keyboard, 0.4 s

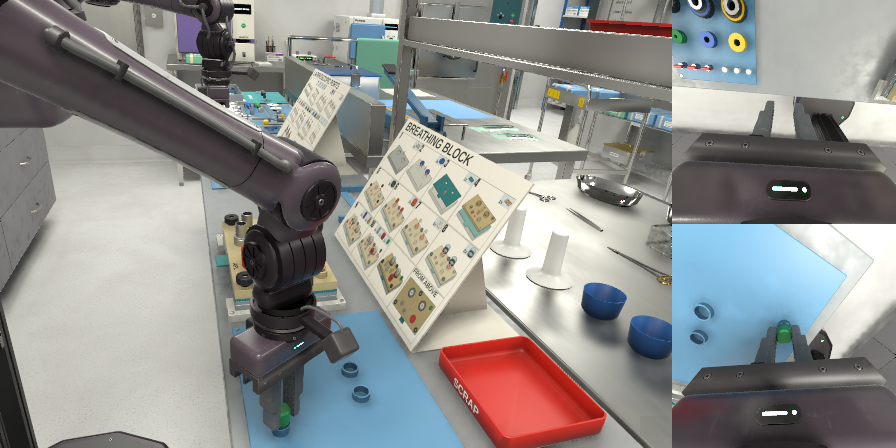R -40 435 440, 0 100 0, -65 0 -76, 20. L -271 300 1196, 0 100 0, 28 0 -96, 27. Base. Camera 1321, 2 40 92, 100 -6 0

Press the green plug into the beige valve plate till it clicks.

R> d7 r36 w53 q15 x20
